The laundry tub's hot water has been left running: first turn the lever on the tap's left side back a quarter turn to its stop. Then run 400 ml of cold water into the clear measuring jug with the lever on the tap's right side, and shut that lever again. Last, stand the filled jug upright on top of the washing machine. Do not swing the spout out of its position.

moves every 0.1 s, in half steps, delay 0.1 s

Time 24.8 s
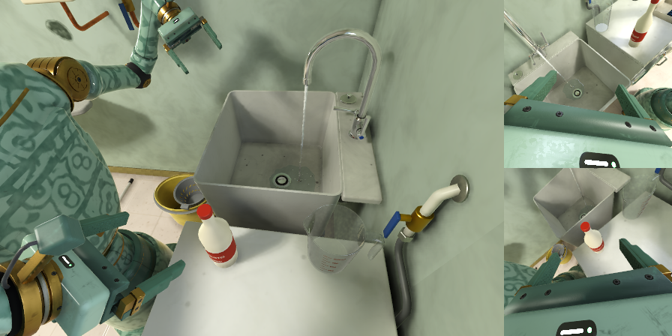C548 R455582290535568564579515441110e406597215 L456579425555563445418529451110e384603461

hold
E507490
E523465
E542434
E556413
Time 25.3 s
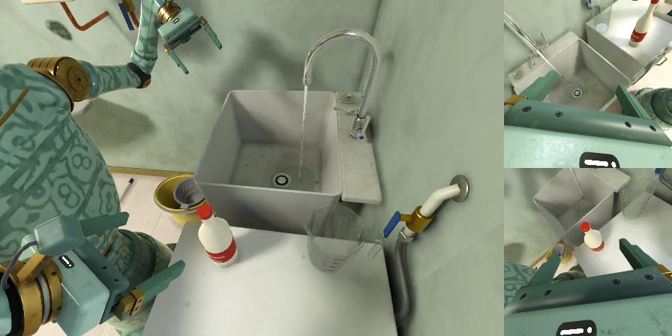C548 R455582290535568564579515441110e406597215 L456579425555563445418529451110e384603461

E556412
E542434
hold
hold
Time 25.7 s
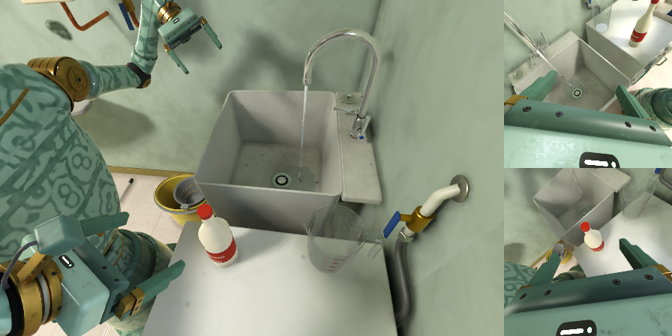C548 R455582290535568564579515441110e406597215 L456579425555563445418529451110e384603461

hold
hold
hold
hold
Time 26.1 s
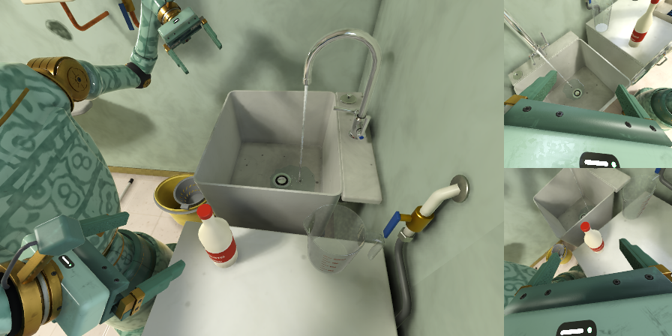C548 R455582290535568564579515441110e406597215 L456579425555563445418529451110e384603461

R491496483 L514512507498496500460
R483492461 L533526514496492500460
R470488434500502500500 L556544524492486501460
R462486415 L574556531490480501460
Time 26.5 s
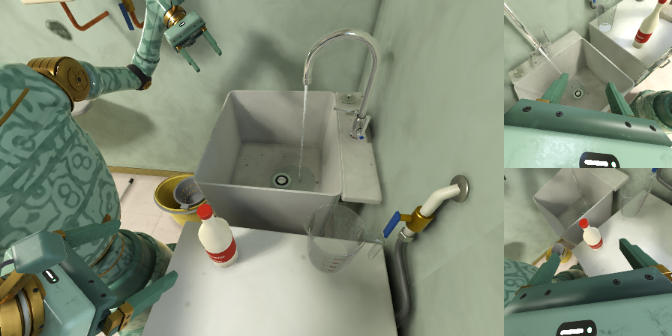C548 R451580280536568564579515440110e400596210 L465585429558561446421526444037e385605459

R456484407e419488452 L584564536490478501460
R455482403e415486458 L586566538490476501470
R455484401498502502500e412484462 L588568538488476501500e532532470
R455484401e414482468 L588568538488474501500e536532466
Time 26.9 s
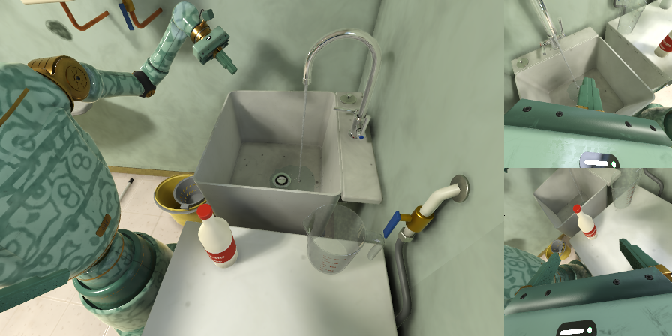C548 R442576260537568564578515439110e382593201 L483599436565558451431519430000e390611455

R457484401500502502500e421484477 L588568538488474501500e540528467
R457482401e431488485 L588566538490474501500e542522467
R457482403e441492490 L587568540490476501500e548520465
R458484407498502502500e452492493 L587568540490476501500e553514462
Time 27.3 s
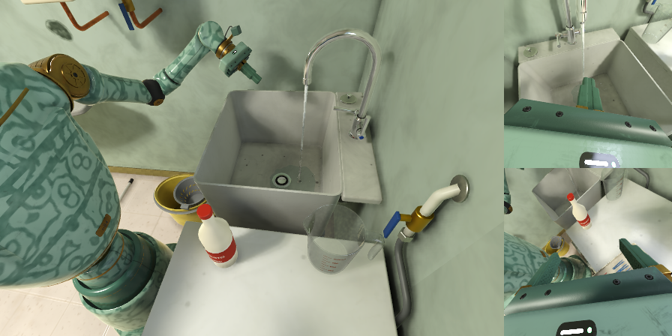C548 R434573242537567564578515439110e367591197 L499611443572555457442513419000e399615448

R465488423 L587568540488474501500
R476490446 L587566540488474501500
R488496471 L585568540490476501500
R495498490 L582564538492476499500
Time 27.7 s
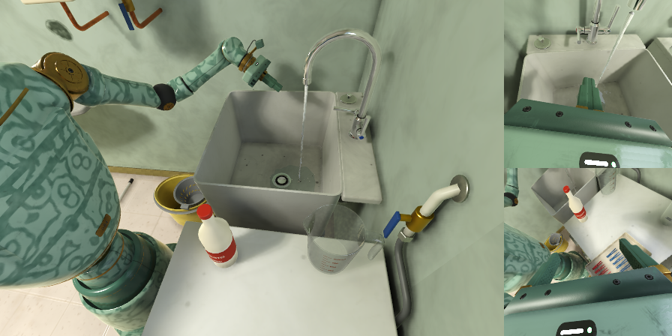C548 R428571230537568563577515438110e362590196 L520627452578553466458503409000e412615440

L564550528492480499500
L545534521494486500500
L521516511498492500500
L508504505
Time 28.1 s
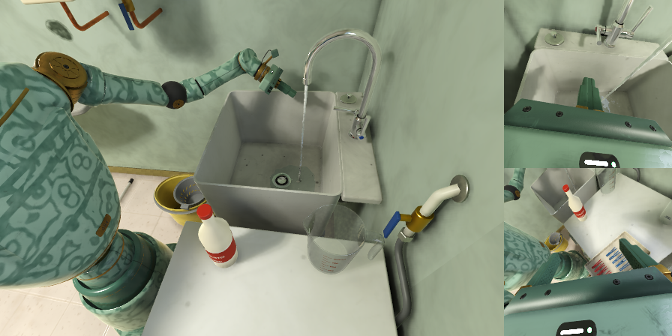C548 R428571230537568563577515438110e362589196 L528633456580551470465500406000e421611436

hold
hold
R500500500
hold
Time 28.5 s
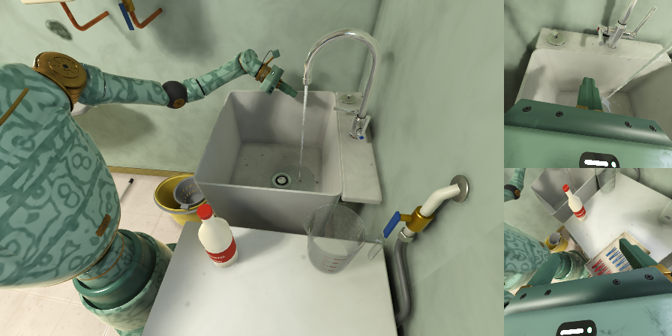C548 R428571230537568563577515438110e362589196 L528633456581551471466500406000e421611436

hold
L498498502
hold
hold
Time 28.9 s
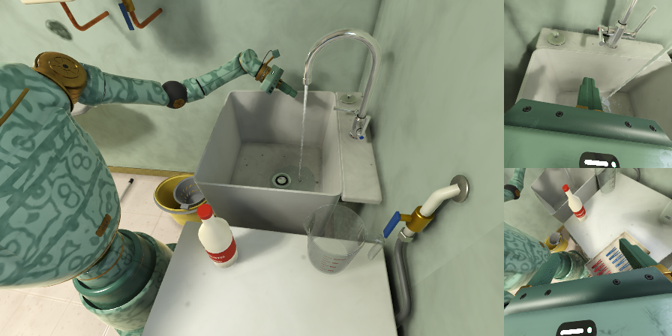C548 R428571230537568563577515438110e362589196 L528633456581551471466500406000e421611436

hold
hold
Le489492519
Le482484535
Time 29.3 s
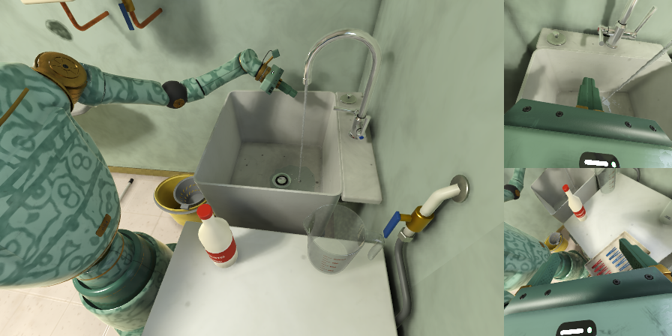C548 R428571230537568563577515438110e362589196 L528633456580552471466500406000e420610437

Le479478539
L498498502e482476535
Le484474535
L498498502e486470531
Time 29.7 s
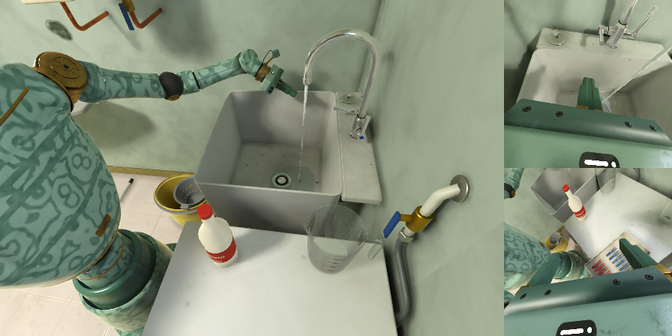C548 R428571230537568563577515438110e362589196 L528633456580552471466500406000e416605445

Le490468529
Le492466526
Le495468522
L500496502e497466518
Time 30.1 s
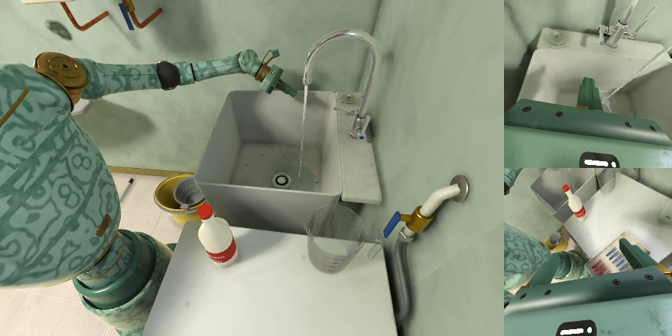C548 R428571230537568563577515438110e362589196 L528633456580552470465500406000e415598450

Le499466516
Le499466514
L498500500500500500500e501468512
Le501470510
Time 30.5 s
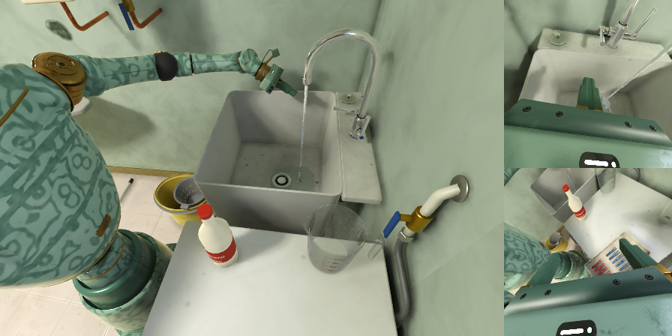C548 R428571230537568563577515438110e362589196 L528633456580552470465500406000e415591453

Le503472508
Le506472506
L498498502e506472504
Le506474502
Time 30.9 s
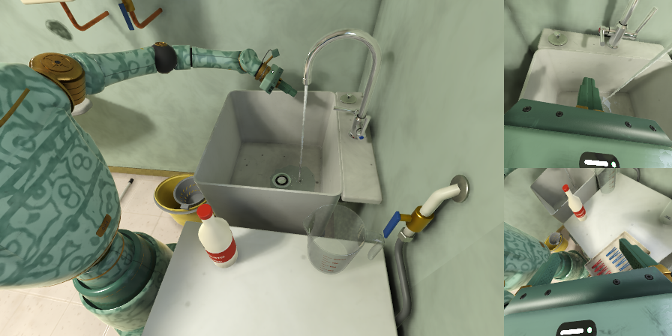C548 R428571230537568563577515438110e362589196 L528633456580552470465500406000e416586455

hold
hold
hold
hold
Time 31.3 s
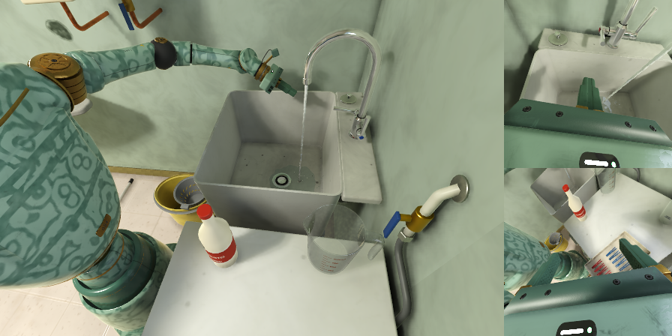C548 R428571230537568563577515438110e362589196 L528633456580552470465500406000e416584455

hold
L500498500
Re502502498 Le498498504
R498498500 L500496500
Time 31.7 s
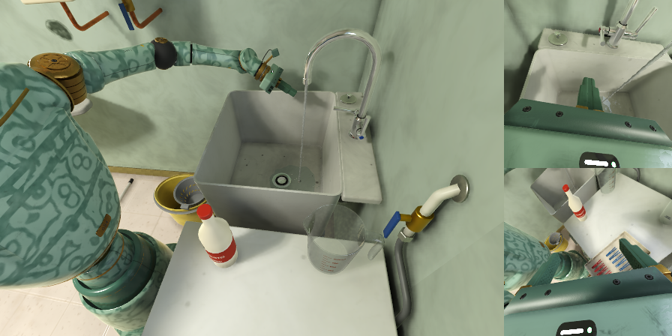C548 R428571230537568563577515438110e362590196 L528633456580552470465500406000e416584455

Re506506496 Le495504510
Re506506494 Le493506512
Re508508495 Le493510514
R500496500e508506495 Le493510512
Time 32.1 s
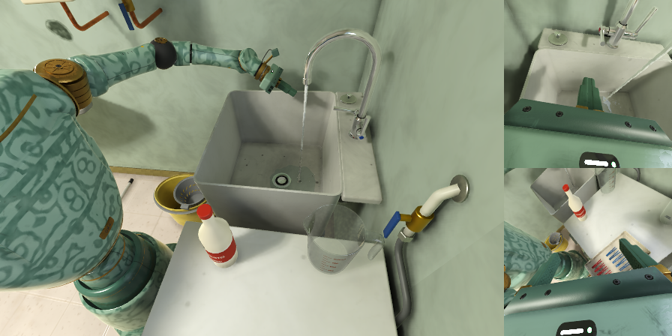C548 R428571230537568563577515438110e363591195 L528633456580552470465500406000e415585457

Re508506495 Le493512512
Re509506493 L500496498500500498500e493514514
Re509508493 Le491518513
Re511508493 Le491520513
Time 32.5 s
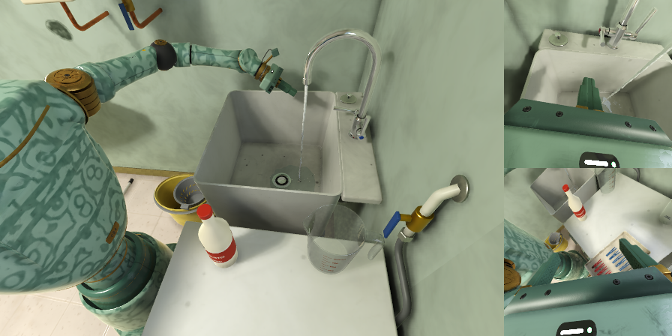C548 R428571230537568563577515438110e365592194 L528633456581551471466500406000e414588460

Re510508495 Le493522514
Re508508495 Le493526512
Re506506494 Le493526510
Re506506496 Le493526510
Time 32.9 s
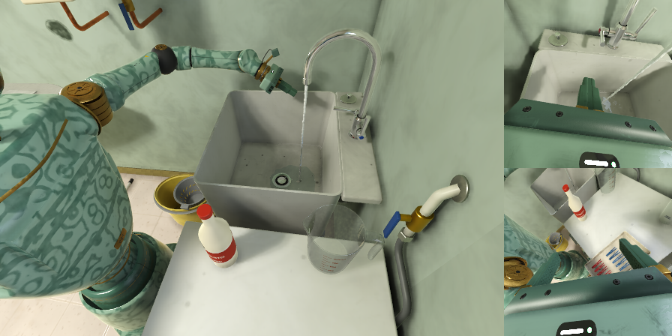C548 R428571230537568563577515438110e367593193 L528633456581551471466500406000e412593462

Re508508497 Le495530510
R500500500e508508499 Le495534508
Re508506499 Le496532506
Re506506500 Le498526506
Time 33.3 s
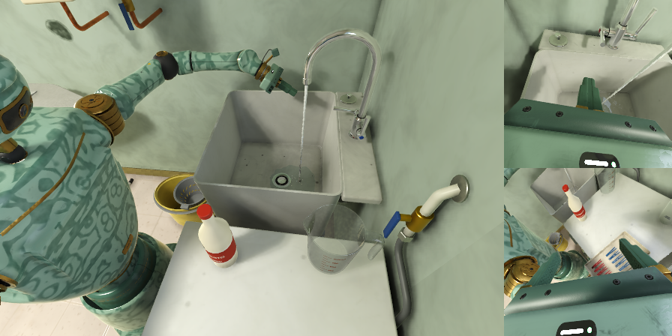C548 R428571230537568563577515438110e369594192 L528633456581552471466501406000e411599464

Re508506501 Le500530506
Re510508503 L500498498498500500500e500538506
Re512508503 L500500500e500542504
R498498500e510508505 L500498500e502538504
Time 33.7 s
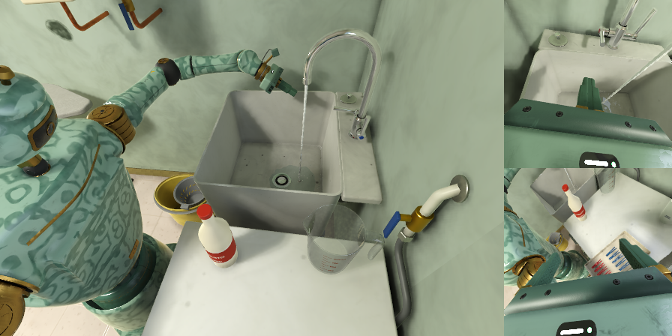C548 R428571230537568563577515438110e371596193 L528633456581552471466500406000e411607465

R498500500e510508505 Le504538502
Re512508505 Le504538502
Re512508507 Le504536502
R500500500e510506507 L500500500e504530500
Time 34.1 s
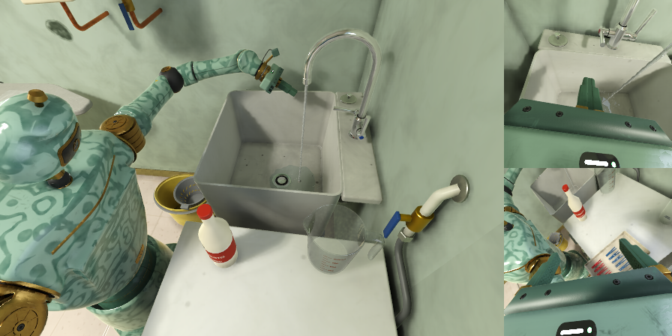C548 R428571230537568563577515438110e373597194 L528633456581552471466500406000e412614466

Re508506505 Le506524500
Re506504504 Le504518500
R498502500e504506502 L498502500e504516500
Re504504502 Le504512500
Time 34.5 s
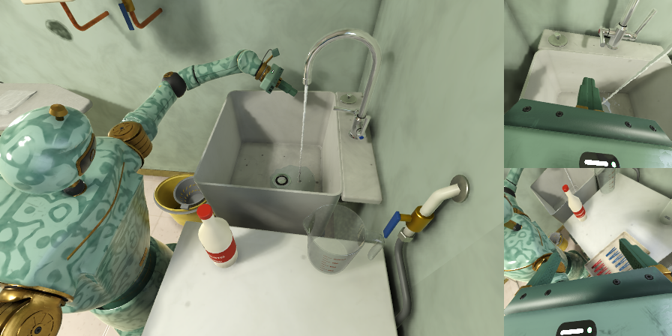C548 R428571230537568563577515438110e375598195 L528633456581551471466500406000e412619466

R500502500
hold
hold
L500502500
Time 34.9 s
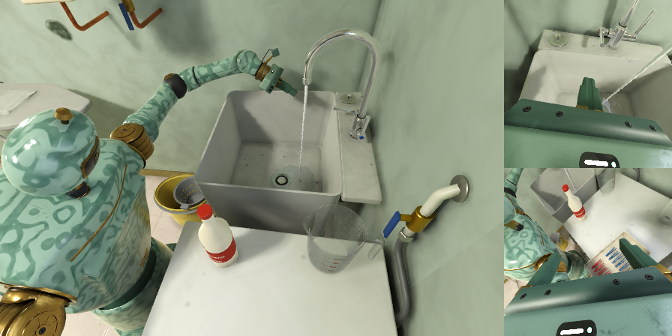C548 R428571230537568563577515438110e375598195 L528633456581551471466500406000e413620466

hold
hold
L513506491498500498500
L532514478498502494500
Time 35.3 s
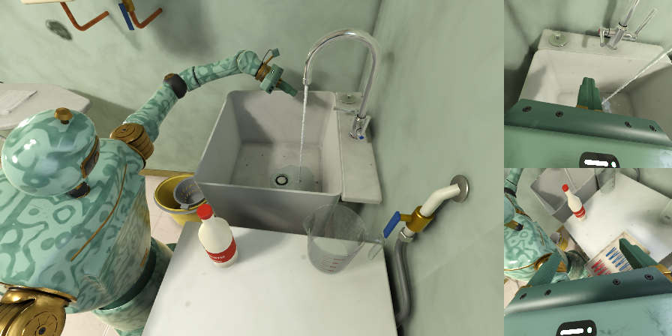C548 R428571230537568563577515438110e375598195 L529634455581551470466500406000e413620466

L555524464497502488500
L571530453495504484500
L578532447493504483500
L578532447493502483500
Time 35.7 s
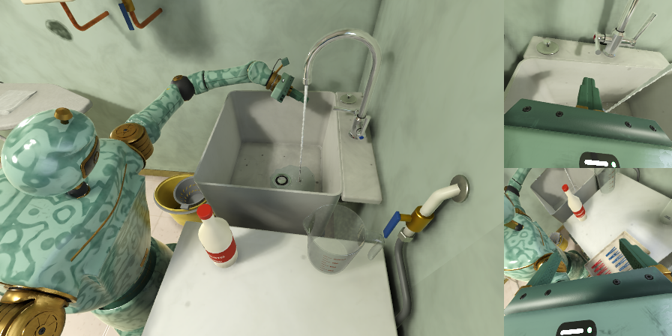C548 R428571230537568563577515438110e375598195 L542639446584542466463500407000e424622462

L561526456495502486500
L542518471497502490500
L521508485498500494500
L506502494
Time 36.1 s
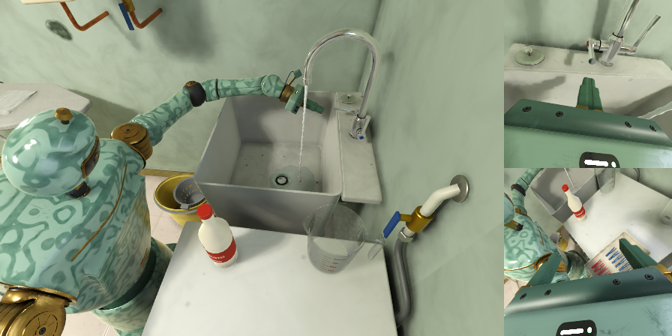C548 R428571230537568563577515438110e375598195 L552644440587535464462500408000e432626458

hold
hold
L514502495500500498500
L531504490498500496500
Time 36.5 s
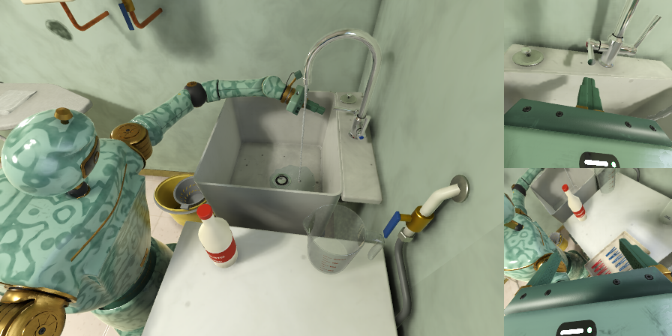C548 R428571230537568563577515438110e375598195 L553644439587534465462500407000e433626458

L543504485498500496500
L541498485498498496500
L527478490
L510458497500498498500
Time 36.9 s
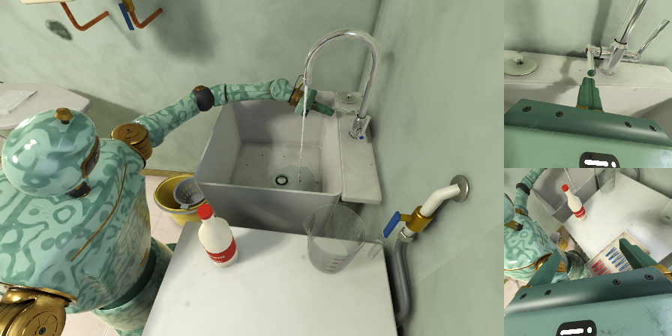C548 R429571230537568563577515438110e375598195 L561643436588531465463500407000e440628453

L506446498500496498500e506470500
L512438499500494498500
L520442497500494498500
L528446496498494498500
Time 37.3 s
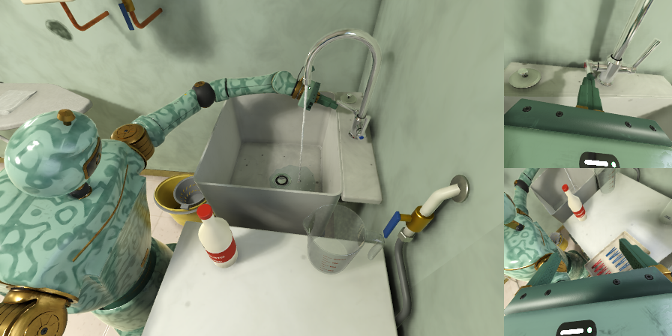C548 R428571230537568563577515438110e375598195 L564634436589532467465500406000e442622452

L534454494498494498500
R500500500 L541462493500494498500
L545470493500494496500
L549478491500494496500
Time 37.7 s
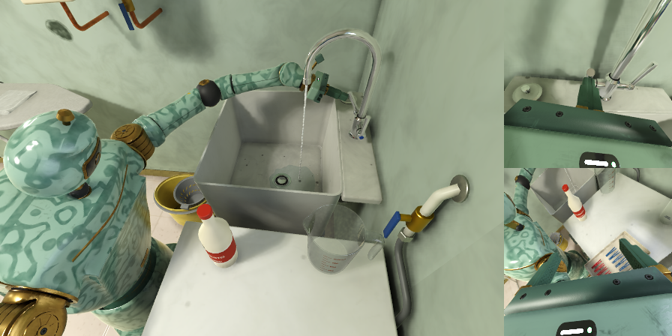C548 R428571230537568563577515438110e375598195 L571626435590532471469500405000e450618445

L549488491498496496500
L545494493498498496500
L528500496
hold
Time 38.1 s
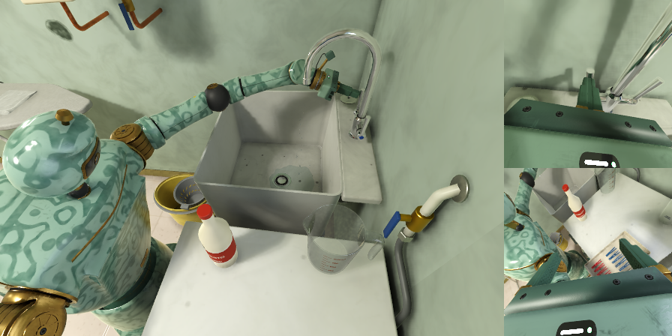C548 R428571230537568563577515438110e375598195 L578625434591531471470500405000e457618437

hold
hold
L504494502500496504500
L487486511499494510500
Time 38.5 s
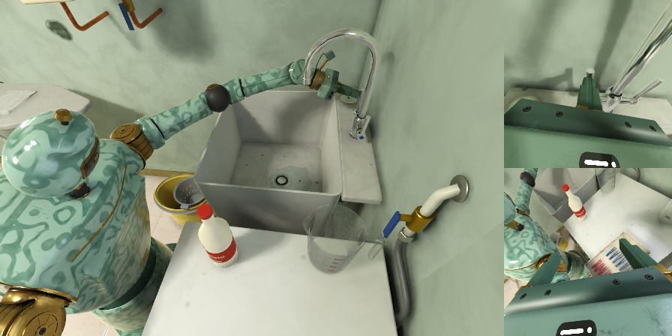C548 R428571230537568563577515438110e375598195 L577624434590533472470499404000e457617437

L458470523501494520500
L430464531502494530500
L412464534502494536500
L404472530503496538538
